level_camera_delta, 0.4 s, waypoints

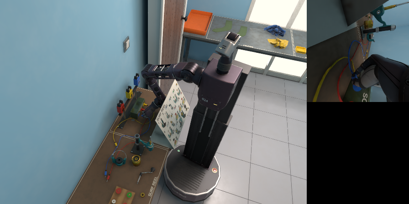R -46 1336 1051, -58 78 25, -40 -1 -91, 2, tips 10 28 105, 15 47 106, 5 38 53, -8 36 47, -18 35 42. Base. Camera 1373, 1 74 67, 100 -2 0

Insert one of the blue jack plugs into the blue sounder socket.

R492500504500500500498t503512497i501489496m500500500r500500500l501499501 B500500500
